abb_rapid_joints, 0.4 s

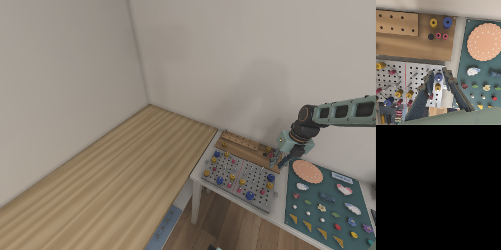R joints 12 33 27 102 -17 48 -3, 521 88 84, 2 3 -100, 45 -89 -2, 27. Torso joints 309. Base. Camera -13 185 647, 60 45 -66, 60 -80 0
MoveAbsJ [11.6,32.6,27.3,102.2,-17.4,48.1,-3.3], vmax, fine, tool0;
g_MoveTo 27.1;
Set_torso [309.2];
Set_base [0.0,0.0,0.0];

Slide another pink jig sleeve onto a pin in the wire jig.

MoveAbsJ [13.1,38.3,30.8,93.7,-20.6,51.9,-19.1], vmax, fine, tool0;
Set_base [0.1,0.1,0.0];
